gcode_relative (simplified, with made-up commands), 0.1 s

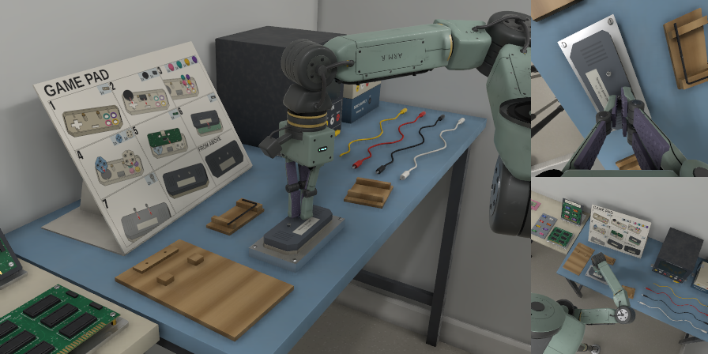R 583 -30 52, 0 0 -100, 94 -35 0, 5. Base. Camera 152 703 487, 52 -75 -41, -82 -57 0

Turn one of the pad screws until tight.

G91 G1 X-0.5 Y1.0 Z0.0 A0.0 B0.0 C-12.3 S0.0
